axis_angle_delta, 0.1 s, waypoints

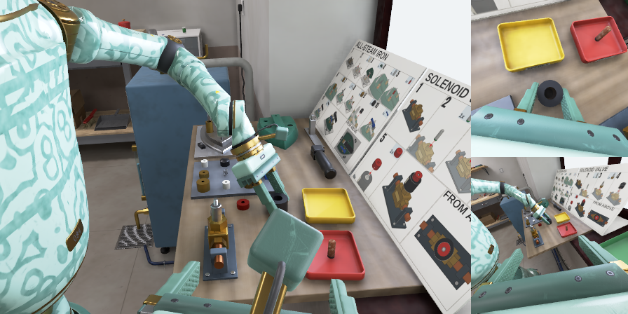R 434 -248 236, 17 92 -36, 98 -20 -4, 110. L 501 195 20, 45 -29 -85, -54 -84 1, 43. Camera 421 -467 465, -1 90 -45, 100 -1 -5

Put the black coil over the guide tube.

right position: 0.0 0.0 0.0
left position: -1.0 -1.0 3.0; rotation: 0.85 0.47 -0.24 0.5; gripper: 3.3
